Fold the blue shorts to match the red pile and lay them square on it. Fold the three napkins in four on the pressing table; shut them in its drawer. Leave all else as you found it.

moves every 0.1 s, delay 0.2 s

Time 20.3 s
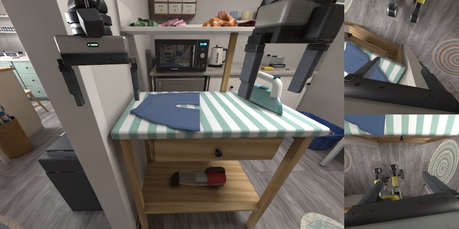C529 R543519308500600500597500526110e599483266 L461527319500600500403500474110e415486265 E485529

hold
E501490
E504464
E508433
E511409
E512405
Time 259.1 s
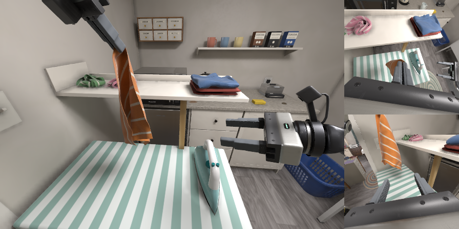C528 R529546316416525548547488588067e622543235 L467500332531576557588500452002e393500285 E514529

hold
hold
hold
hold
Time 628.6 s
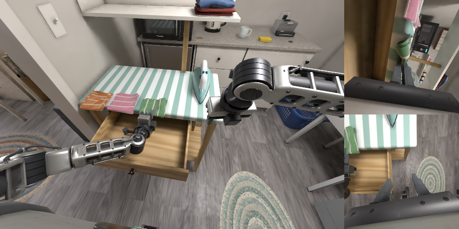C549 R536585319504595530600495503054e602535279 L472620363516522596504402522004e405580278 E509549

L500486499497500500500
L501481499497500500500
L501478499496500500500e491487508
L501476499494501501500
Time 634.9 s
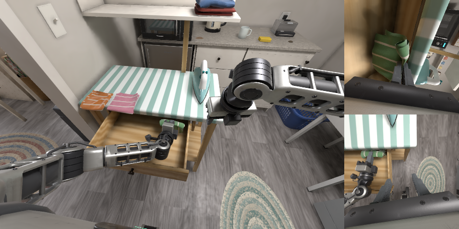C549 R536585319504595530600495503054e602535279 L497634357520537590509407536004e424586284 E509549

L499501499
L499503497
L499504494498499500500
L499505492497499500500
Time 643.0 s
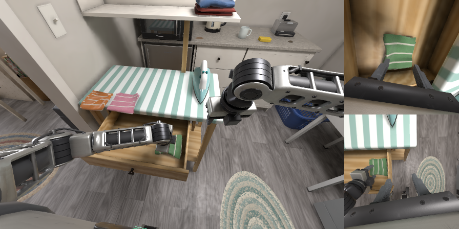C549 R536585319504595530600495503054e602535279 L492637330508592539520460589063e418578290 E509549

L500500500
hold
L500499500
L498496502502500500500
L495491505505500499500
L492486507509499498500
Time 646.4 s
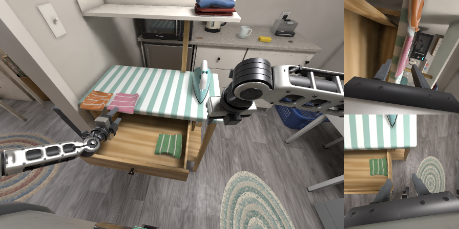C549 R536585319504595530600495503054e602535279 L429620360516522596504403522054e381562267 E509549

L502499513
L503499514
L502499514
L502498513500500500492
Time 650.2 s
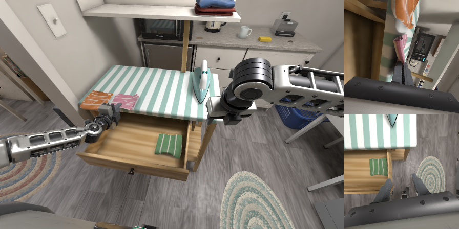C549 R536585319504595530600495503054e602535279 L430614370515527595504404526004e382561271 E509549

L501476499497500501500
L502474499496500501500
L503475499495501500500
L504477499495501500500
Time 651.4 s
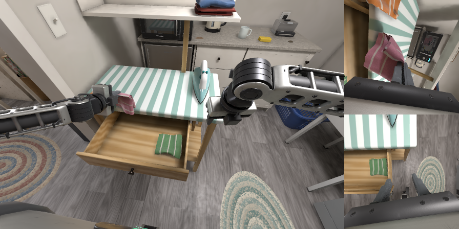C549 R536585319504595530600495503054e602535279 L437591364515544589507410543004e376545272 E509549

L520500484498500500500e504502507
L519504485
L519509486
L519514487
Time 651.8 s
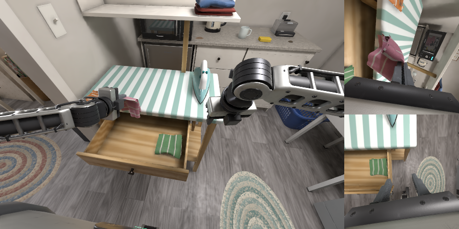C549 R536585319504595530600495503054e602535279 L446590357515547587508412546004e377545274 E509549

L518517488
L516519490501500500500
L514520493
L510520496501500500500
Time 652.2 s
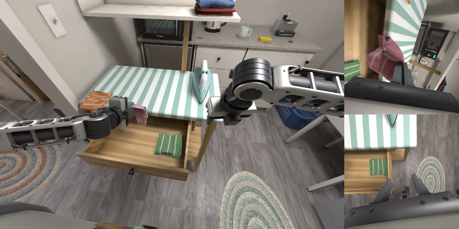C549 R536585319504595530600495503054e602535279 L454597351515547587508412546004e381552277 E509549

L507520499502500500500
L506521500502500499500
L505522501502500499500
L503522503503500500500
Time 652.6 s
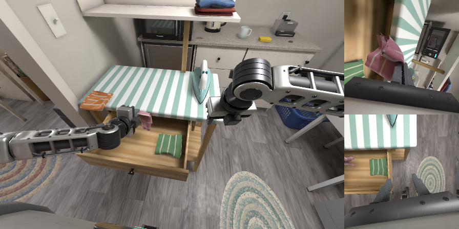C549 R536585319504595530600495503054e602535279 L458606350514544588508410544004e385559278 E509549

L502521504
L501517503501500500500
L500512502501500500500
L500506501
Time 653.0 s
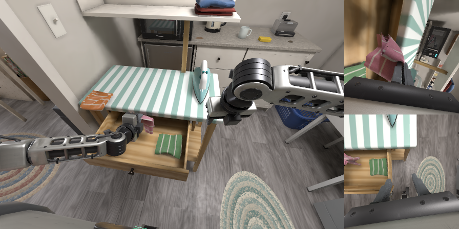C549 R536585319504595530600495503054e602535279 L460615351515542590507409541004e389565277 E509549

hold
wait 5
L499503501
L499507502501500499500
L499511503
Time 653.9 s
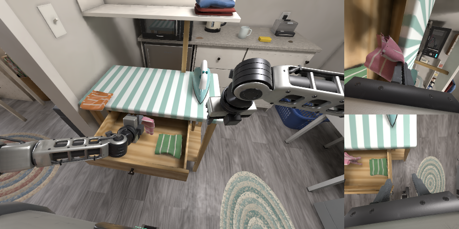C549 R536585319504595530600495503054e602535279 L460617351515541590507409540004e390567277 E509549

L498513504
L498512506501500500500e505503503
L498512508
L498510510501500499500
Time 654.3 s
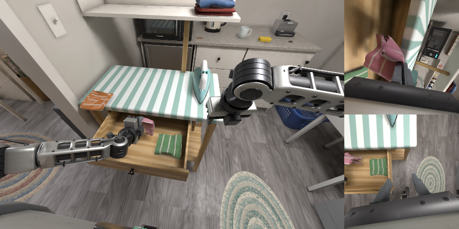C549 R536585319504595530600495503054e602535279 L459622353515540590507408539004e391569277 E509549

L498508511501500499500
L499505512501500500500
L498503514501500500500
L499503512501500500500
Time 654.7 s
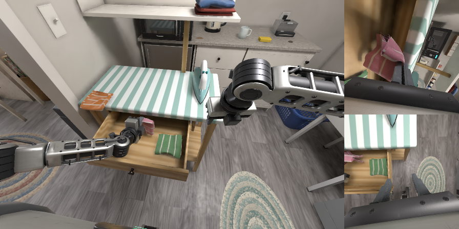C549 R536585319504595530600495503054e602535279 L458627357515538591506408538004e393571278 E509549

L499502508
L499503503499500500500
L499505499498500500500
L500506495497500501500
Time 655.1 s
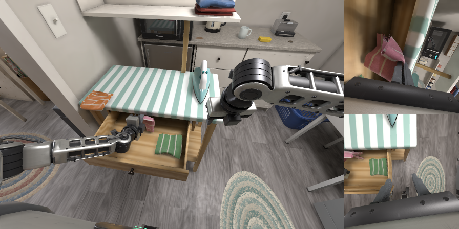C549 R536585319504595530600495503054e602535279 L458628362515537592506407537004e395571280 E509549

L500506492495500501500
L499504490494500501500
L499504488493500501500
L500503487493500501500
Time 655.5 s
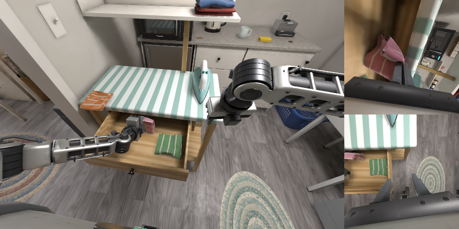C549 R536585319504595530600495503054e602535279 L458630360515542590507409541004e395571279 E509549

L500503488493500501500
L500504489492500501500
L500504490492500501500
L500504490493500501500
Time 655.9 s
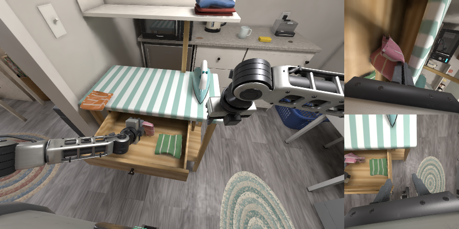C549 R536585319504595530600495503054e602535279 L457632355514551585508414551004e393569279 E509549

L500505491493500502500
L500505492493500501500
L500504493493500501500
L500503495495500501500
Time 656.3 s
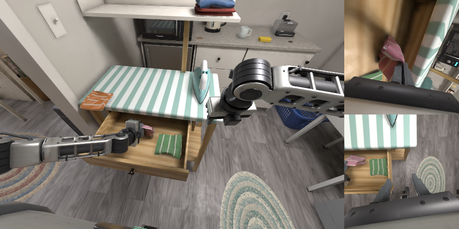C549 R536585319504595530600495503054e602535279 L457634350513561578510421560004e392567280 E509549

L500502497497500501500
L500502499498500500500
hold
hold
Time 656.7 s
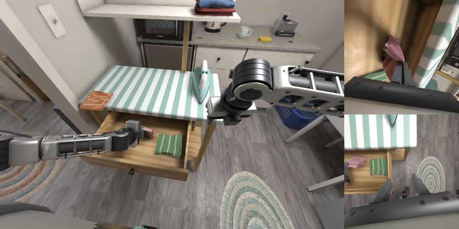C549 R536585319504595530600495503054e602535279 L457635348512567573511426566004e392566281 E509549

hold
L500500498499500500500
L500500496498500501500
L500501493496500501500
L500502491495500501500
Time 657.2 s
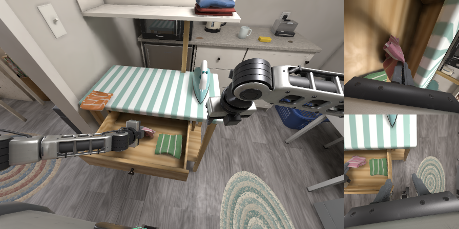C549 R536585319504595530600495503054e602535279 L457635348512568572511426567004e392566281 E509549

L500502490494500501500
L500502490493500501500e499494505
L500502490493500501500
L500503491494500502500
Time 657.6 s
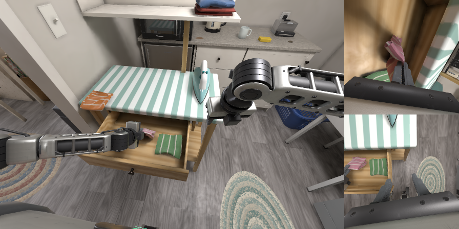C549 R536585319504595530600495503054e602535279 L457636344511573568512432572004e391565281 E509549

L500505491494500501500
L500506491493500501500
L499507492493500501500
L500507494494500501500
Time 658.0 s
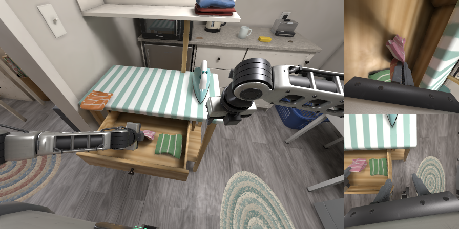C549 R536585319504595530600495503054e602535279 L457637340510579560513439578004e391563283 E509549

L500506496496500501500
L500504497497500500500
hold
hold
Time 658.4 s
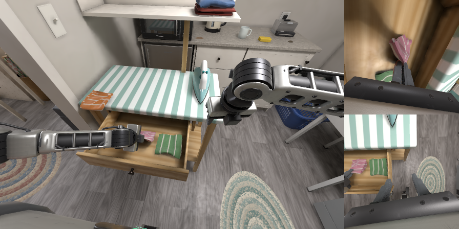C549 R536585319504595530600495503054e602535279 L457640337508584553514446583004e392563284 E509549

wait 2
L500502498499500501500
L500503497498500501500
L500505496496500501500
L500507495494500501500
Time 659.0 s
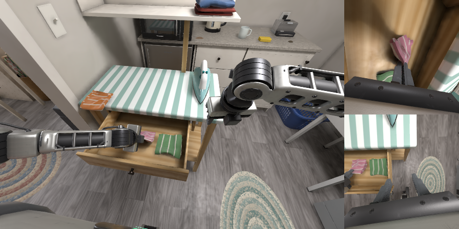C549 R536585319504595530600495503054e602535279 L457641336508585551514448584004e392563284 E509549

L500508494494500501500
L499509495494500501500
L499509496493500501500
L500509498494501501500
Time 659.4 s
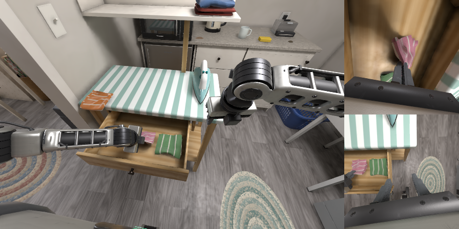C549 R536585319504595530600495503054e602535279 L457644334507589545515455588004e393563285 E509549

L500509499495500501500
L500509500496500500500
L500509501496500500500
L501509501496500501500
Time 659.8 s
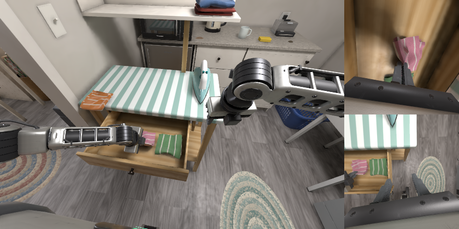C549 R536585319504595530600495503054e602535279 L457648333506593537516463592004e395564287 E509549

L501509501
L500508501499500500500
L500508502499500500500
L500507503
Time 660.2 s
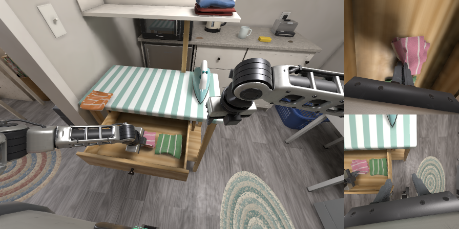C549 R536585319504595530600495503054e602535279 L457652334505595532516468593004e398565288 E509549

L500505502
L500504502
hold
hold
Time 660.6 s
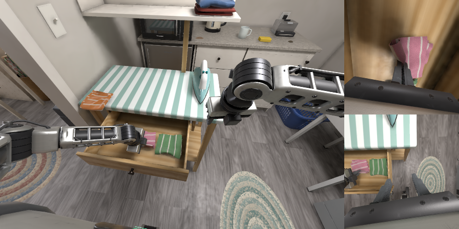C549 R536585319504595530600495503054e602535279 L457655335505595531516468594004e399566288 E509549

hold
hold
L500498499
L500496498499500500500
L500493498498500500500
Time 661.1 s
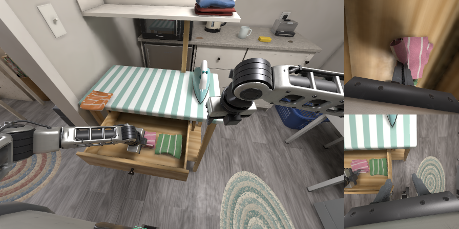C549 R536585319504595530600495503054e602535279 L457655335505595531516468594004e399567289 E509549

L500492497497500500500
L500493495497500501500
L499494494497500501500
L499496493496500500500
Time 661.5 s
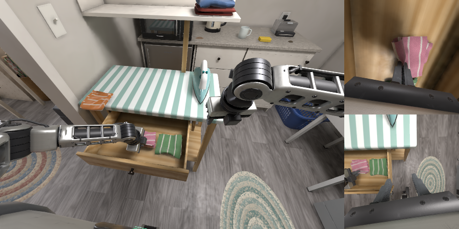C549 R536585319504595530600495503054e602535279 L457653334505596529516471594004e398565289 E509549

L498498492495500500500
L498500490495500501500
L499502490495500501500
L499503492496500501500
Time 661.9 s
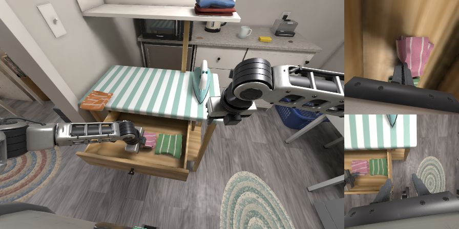C549 R536585319504595530600495503054e602535279 L457651331504597523516477596004e397564289 E509549

L499503494496500501500e502498503
L499505496e502499503
L500507498498500500500
L500507499
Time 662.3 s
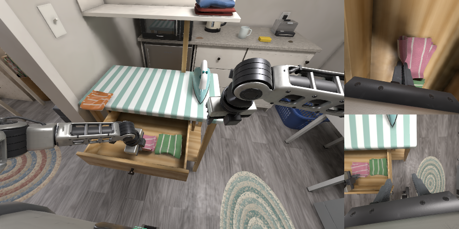C549 R536585319504595530600495503054e602535279 L456652327503599517516483597004e398564289 E509549

L500505499
L500503500
hold
hold
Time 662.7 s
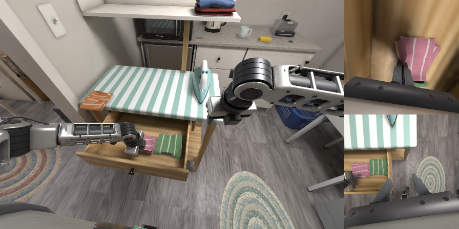C549 R536584319504595530600495503054e602535279 L456654327503599515517485597004e399564290 E509549

hold
L500502501501500500500
L499503502502500500500
L499504504504500499500
L500505506505499499500
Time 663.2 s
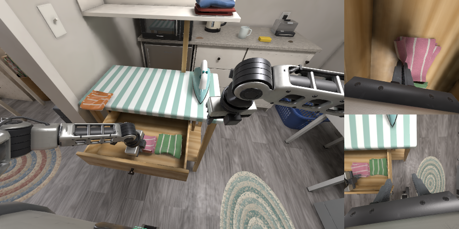C549 R536584319504595530600495503054e602535279 L456655327503599516516484597004e399565290 E509549

L500504507506499499500
L500502508507500499500
L500501508507500499500
L500500508507500499500
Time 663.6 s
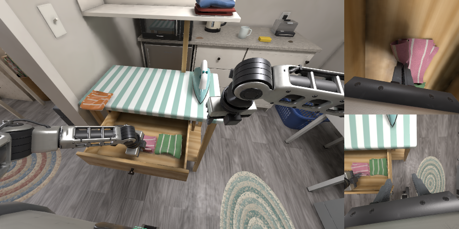C549 R536584319504595530600495503054e602535279 L456657329504597523516477596004e399566289 E509549

L500500508507500499500
L501500508506500498500
L501500508506500499500
L500500508507500499500
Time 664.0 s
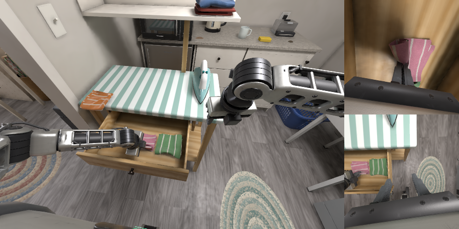C549 R536584319504595530600495503054e602535279 L456657333505594533515467593004e398567287 E509549

L501500507507500499500
L501500506506500499500
L502500505505500499500
L501500504
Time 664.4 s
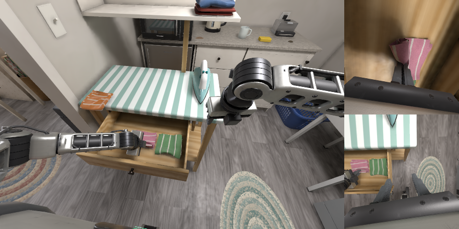C549 R536584319504595530600495503054e602535279 L456657336507591542514457589004e398568286 E509549

L500500502502500500500
L500500501501500500500
L500500500
hold
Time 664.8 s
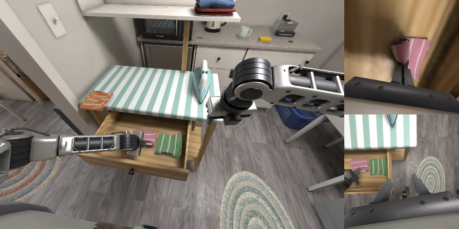C549 R536584319504595530600495503054e602535279 L457657338508588547514453587004e398569285 E509549

hold
L500500502501500500500
L501500505503500500500
L502500508505500499500
L502500511506501499500
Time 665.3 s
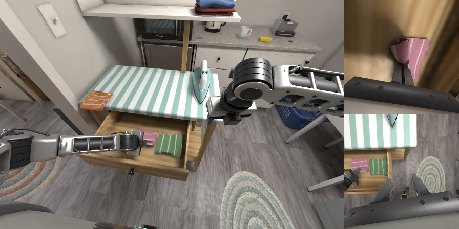C549 R536584319504595530600495503054e602535279 L457657339508587548514452586004e398569285 E509549

L502500513507500499500
L502499514508500499500
L502499514508500499500
L501499514507500499500
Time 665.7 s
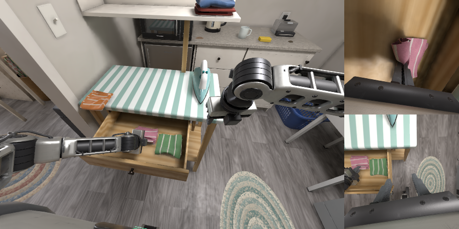C549 R536584319504595530600495503054e602535279 L458657343509582556513443581004e399571284 E509549

L502499513506500499500
L502500513505500499500
L502500513504500499500
L502499513503500499500
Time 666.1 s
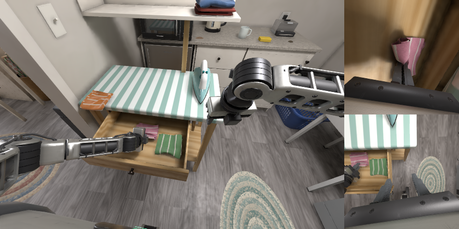C549 R536584319504595530600495503054e602535279 L459656349510576564513435575004e401574283 E509549

L502499512503500499500
L502499511503500500500
L501499508503500500500
L501498506
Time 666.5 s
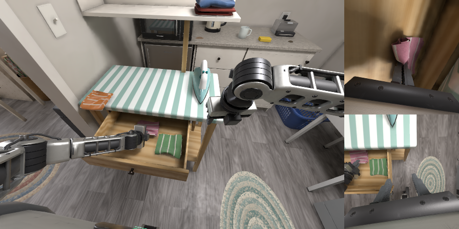C549 R536584319504595530600495503054e602535279 L459656355511573568512431572004e404575284 E509549

L501498502501500500500
L501495501502500500500
L500493499503500499500
L499491498503500499500
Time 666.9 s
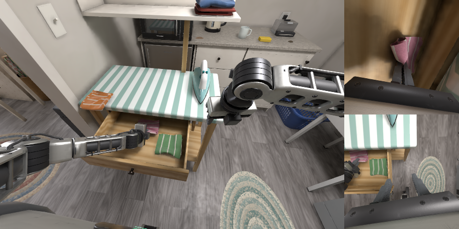C549 R536584319504595530600495503054e602535279 L460655357511571570512429570004e405576284 E509549

L500490497503500500500e494496498
L500491496503500500500e494496498
L500493496503500499500
L499496495503500499500
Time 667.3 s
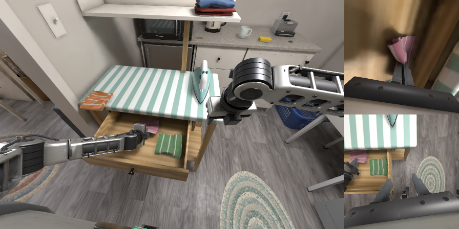C549 R536585319504595530600495503054e602535279 L460651356512568573511426567004e403575283 E509549

L499498493501500500500
L499500491499500501500
L499500490498500501500
L499500489497500500500
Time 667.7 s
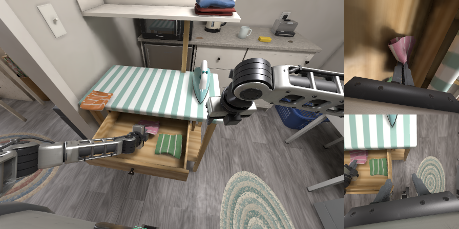C549 R536585319504595530600495503054e602535279 L460650353512566574511425565004e401575281 E509549

L500501490496500500500
L500503491496500501500
L499505493495500501500
L499506494495500501500
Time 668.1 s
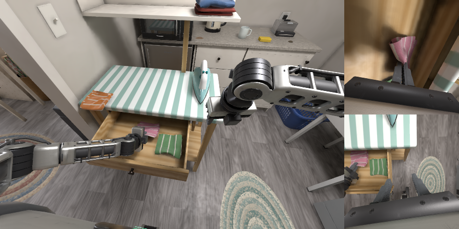C549 R536585319504595530600495503054e602535279 L459650349512569571511428568004e399574281 E509549

L500506496496500500500
L500505497497500500500
L500503498
hold
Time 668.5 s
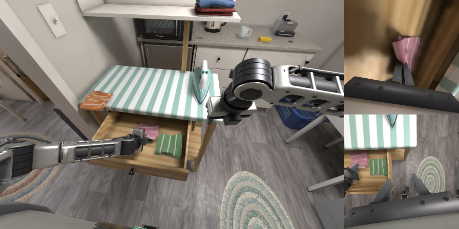C549 R536585319504595530600495503054e602535279 L459653346511574566512433573004e399573281 E509549

hold
hold
L499501499498500501500
L499503497497500501500
L500503497497500500500
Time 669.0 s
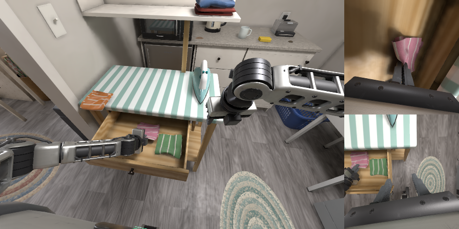C549 R536585319504595530600495503054e602535279 L459653346511575566512433574004e399573281 E509549

L500504496497500500500
L499503497497500501500
L499503497497500501500
L500502498
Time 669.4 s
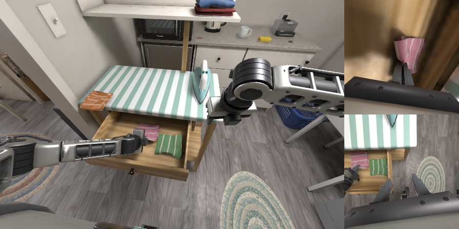C549 R536585319504595530600495503054e602535279 L459654345510578562513437577004e399573282 E509549

L500501499499500500500
hold
hold
L500498503499500500511
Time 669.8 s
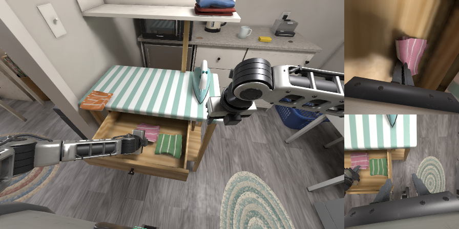C549 R536585319504595530600495503054e602535279 L459655344510580560513439578004e399573282 E509549

L501496505499500500527
L501496506
L501496506499500500516
L501495507
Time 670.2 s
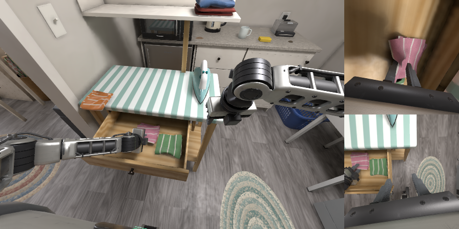C549 R536585319504595530600495503054e602535279 L459654345510580559513440579031e399572283 E509549

L501495506
L501497503
hold
hold
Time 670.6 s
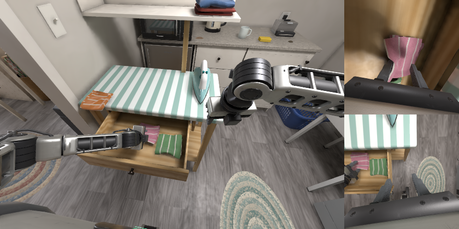C549 R536585319504595530600495503054e602535279 L459653348510581558513441580047e400571285 E509549

hold
L500501498498500500505
L500501495495500501511
L498501491494500501500
L497500487493500501503
